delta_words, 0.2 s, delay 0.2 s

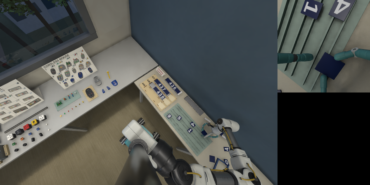R 607 1151 15, -30 93 -20, 80 36 47, 51, tips 0 -32 174, 28 16 174, -28 16 174. Base. Camera 1144, -1 93 36, 100 1 0

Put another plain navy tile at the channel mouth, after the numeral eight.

R left 2 down 3 near 1 close 18t500503499i496497498m504497498 B500500500
